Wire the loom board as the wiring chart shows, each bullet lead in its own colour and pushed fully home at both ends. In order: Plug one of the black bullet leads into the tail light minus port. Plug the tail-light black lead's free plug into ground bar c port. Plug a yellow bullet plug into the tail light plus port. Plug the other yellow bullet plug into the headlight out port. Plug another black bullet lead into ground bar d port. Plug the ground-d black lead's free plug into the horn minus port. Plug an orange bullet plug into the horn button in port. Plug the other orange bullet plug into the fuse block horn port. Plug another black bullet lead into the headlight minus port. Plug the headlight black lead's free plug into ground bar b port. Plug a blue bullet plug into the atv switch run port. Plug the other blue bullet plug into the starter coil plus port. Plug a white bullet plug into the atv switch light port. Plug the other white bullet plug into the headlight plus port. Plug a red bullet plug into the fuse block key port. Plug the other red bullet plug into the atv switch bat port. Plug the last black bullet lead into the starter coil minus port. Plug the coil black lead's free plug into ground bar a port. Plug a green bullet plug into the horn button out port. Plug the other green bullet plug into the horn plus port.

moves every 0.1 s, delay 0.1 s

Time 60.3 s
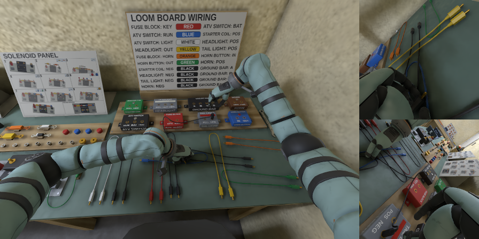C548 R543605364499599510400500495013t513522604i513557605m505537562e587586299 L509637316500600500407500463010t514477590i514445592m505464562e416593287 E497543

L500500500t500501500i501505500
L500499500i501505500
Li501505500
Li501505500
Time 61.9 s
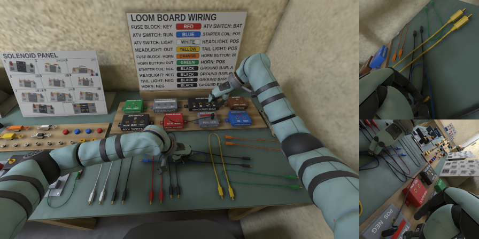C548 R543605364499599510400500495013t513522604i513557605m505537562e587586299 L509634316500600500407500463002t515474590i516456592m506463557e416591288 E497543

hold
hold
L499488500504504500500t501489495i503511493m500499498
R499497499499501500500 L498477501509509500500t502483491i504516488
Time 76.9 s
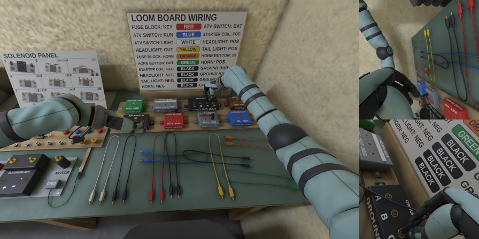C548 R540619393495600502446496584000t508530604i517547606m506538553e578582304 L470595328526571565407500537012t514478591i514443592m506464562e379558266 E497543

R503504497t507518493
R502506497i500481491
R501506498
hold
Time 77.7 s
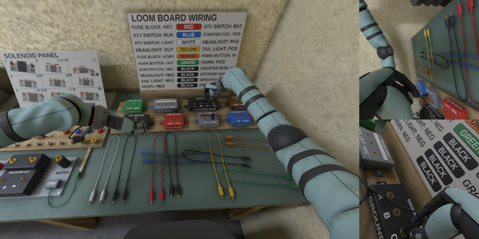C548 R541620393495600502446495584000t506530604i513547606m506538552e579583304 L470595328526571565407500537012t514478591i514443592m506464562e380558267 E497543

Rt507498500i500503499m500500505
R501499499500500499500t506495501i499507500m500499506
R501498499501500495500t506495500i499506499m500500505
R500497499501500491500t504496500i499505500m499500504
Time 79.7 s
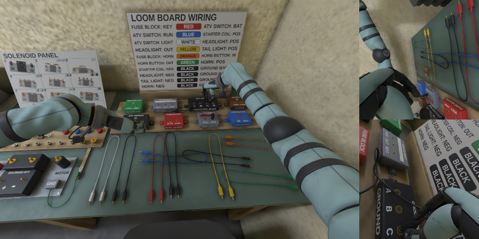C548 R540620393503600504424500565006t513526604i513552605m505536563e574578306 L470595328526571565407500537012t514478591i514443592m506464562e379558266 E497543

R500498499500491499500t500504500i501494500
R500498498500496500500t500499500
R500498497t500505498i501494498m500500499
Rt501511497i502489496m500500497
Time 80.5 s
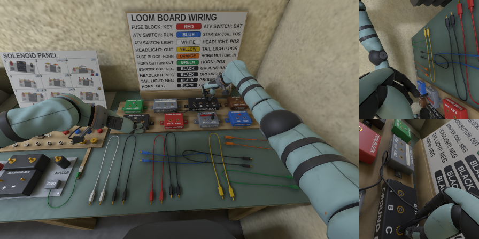C548 R540619393503600504417500556001t513528605i513547606m505537559e571573308 L470595328526571565407500537012t514478591i514443592m506464562e379558266 E497543

Rt501514495m500500497
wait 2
Rm500500498
hold
R500499497
Rm500500498
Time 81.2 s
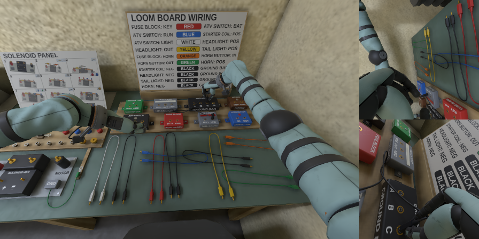C548 R540619393503600504417500556001t513528605i513547605m505537555e571573308 L470595328526571565407500537012t514478591i514443592m506464562e379558266 E497543

hold
hold
R503503496t502522492i504480491
R505508495t504531485i506471483
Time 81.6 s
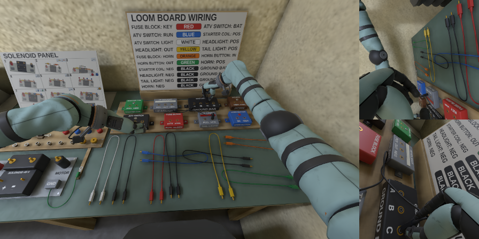C548 R540619393503600504417500556001t513528605i513547605m505537554e571574308 L470595328526571565407500537012t514478591i514443592m506464562e379558266 E497543

R505511495t504532484i506470482
R504512497
R504512498
R504510498i506470482m500500499
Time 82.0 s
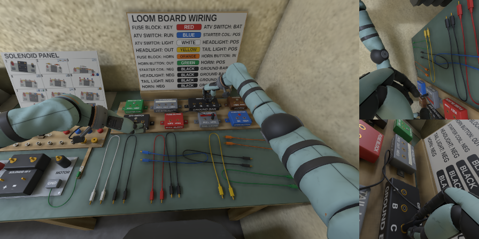C548 R541621393502600505417499556000t509530604i514547605m505537554e572576309 L470595328526571566407500537012t514478591i514443592m506464562e380558267 E497543

R503503499
R503495499
R503494498
hold
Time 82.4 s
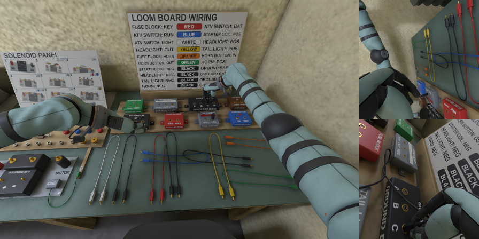C548 R541621392503600504417500556000t507530604i514546605m505538553e572576308 L470595328526571565407500537012t514478591i514443592m506464562e380558266 E497543

hold
hold
R503495498
hold
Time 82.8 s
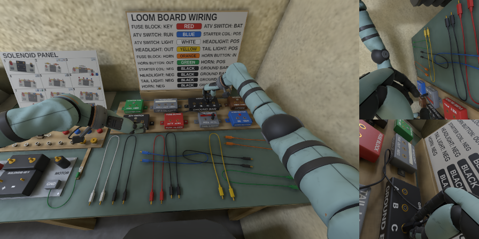C548 R541621392503600504417500556000t507530604i514546605m505538553e573576307 L470595328526571565407500537012t514478591i514443592m506464562e379558266 E497543

L503499498499499500500t500499500i500501500
Rt508522491i503479489m500500502 L509499495494496501500t500497498i501505498
Rt506506498i500496497m500500504 L517499491488493502500t500499500i500501500
Rt506493501i499509500m500498507 L528501485486492503500t500496498i501505498
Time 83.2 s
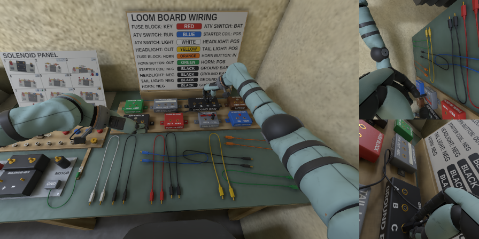C548 R541621392503600504417500556000t507530604i515546605m505537554e573576307 L472596326523575562406502533009t515476590i515445591m506464562e380557267 E497543

Rt506491501i498510500m500499508 L538505479486492503500t500501501i500498501
Rt505491501i498509500m500500507 L543508476486493502500
R501497498t501495500i498507500m500501505 L544509475487493501500e530515532
R500493498i499505500m500501504 L543510476489493501500
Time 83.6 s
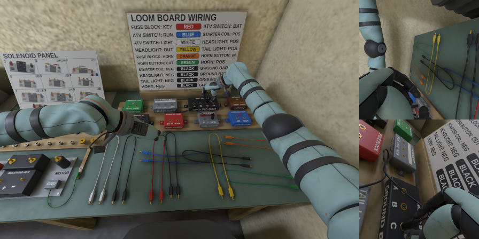C548 R541620392503600505417500556012t513522605i513557605m505536562e572576307 L488599318514587547402504522009t515476590i515445591m506464562e389557280 E497543

R499487498t499500500 L543511476489494501500
R500481498m499500500 L543512475489494501500
R500477498i500501500m500500498 L543513475490494502500
R500474498 L543513475490494501500
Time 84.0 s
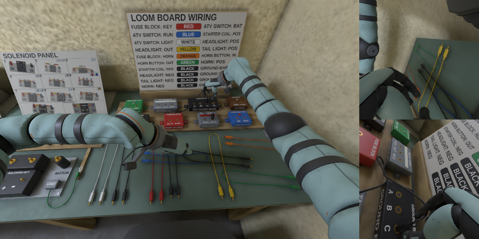C548 R541615392503600505417500556014t513521605i512559605m505537564e574575307 L506605307508594533401504512010t514477590i515444592m506464562e405564293 E497543

R500474498i500499500 L542514475490494501500
R500483498i500497500 L541516476489494501500
L541518476489494501500
L539520477488493501500
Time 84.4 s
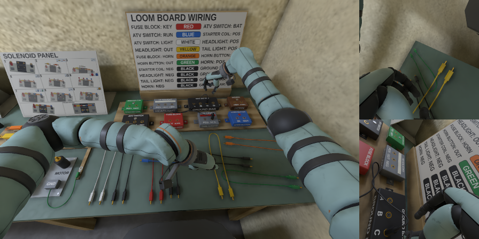C548 R541607392503600505417500556013t513522605i512558605m505537563e575572308 L525613296503598518400503502010t514477590i515444592m506464562e426571301 E497543

L536523480487493501500
L528525484490494501500
L519525488494496500500
L509515493
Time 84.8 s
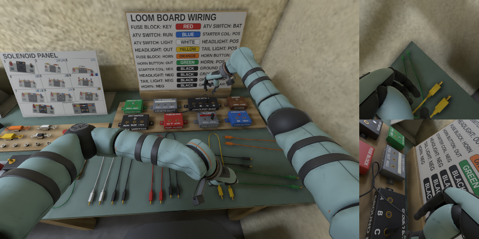C548 R541607392503600504417500556013t513522605i512557605m505537563e574572308 L539624288499600502400500492010t514477590i515444592m506464562e443579300 E497543

L501504497
L498499499500500500500
R499498498
hold
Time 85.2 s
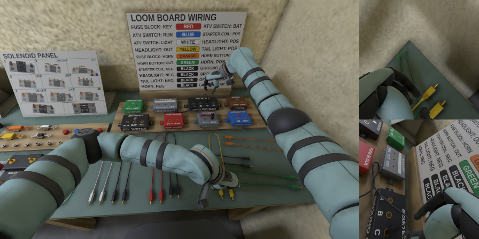C548 R541607392503600504417500556013t513522605i512557605m505537563e575572308 L541627287500600500400500491010t514477590i515444592m506464562e445583299 E497543

hold
hold
R499497498
R498497498 L498498499
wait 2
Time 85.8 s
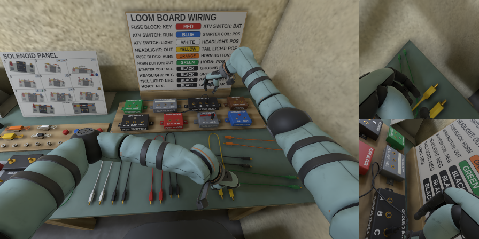C548 R541607392503600504417500556013t513522605i513557605m505537563e574572308 L540627287500600500400500491010t514477590i515444592m506464562e445582299 E497543

hold
L497509496
L495519494e494518491
L495519495499500500500
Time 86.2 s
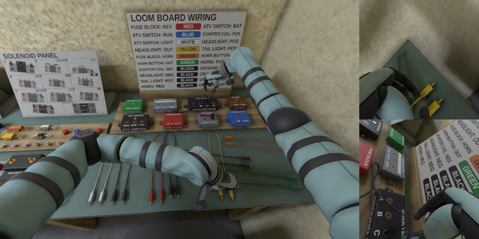C548 R541607392503600504417500556013t513522605i513557605m505537563e574572308 L540630286500600500400500491010t514477590i515444592m506464562e445584298 E497543

L497514496
L499510498
L500507499
L499505499
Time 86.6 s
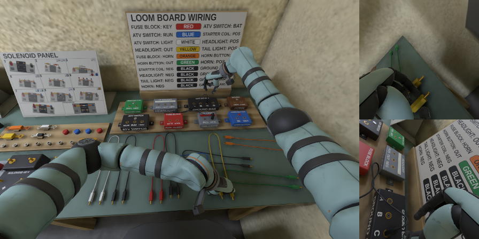C548 R541607392503600504417500556013t513522605i513557605m505537563e574572308 L539636285500600499400499491010t514477590i515444592m506464562e443589295 E497543

L499504499
L499502499
hold
hold
Lt500495500i500505500
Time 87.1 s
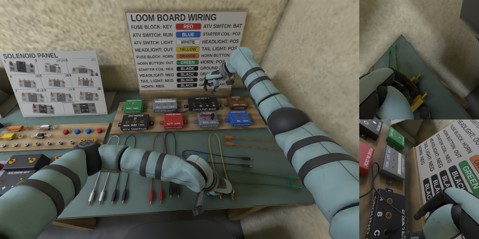C548 R541607392503600504417500556013t513522605i513557605m505537563e574572308 L539638285500600499400500491010t514477590i515444591m506464562e443590295 E497543

L499499500
hold
Li500504500
L500498499t500501500
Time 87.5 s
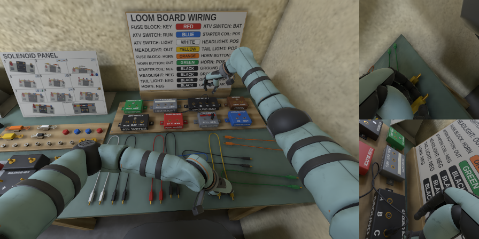C548 R541607392503600504417500556013t513522605i512557605m505537563e574572308 L539638285500600499400499491004t515472591i515448591m506464562e443590295 E497543

Lt500501499i500502499
Lt501497497i501504497m500500498
Lt501493496i501506496m500500497
hold
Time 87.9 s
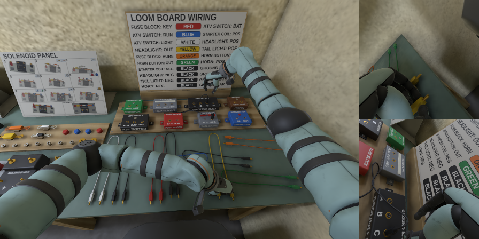C548 R541607392503600504417500556013t513522605i513557605m505537563e574572308 L539638285499600499400499491003t515473590i515451590m506464561e443590295 E497543

Lt501493497i501506498m500500497
Lm500500497
L499498499i501506499
L499496499t501493497m500500497
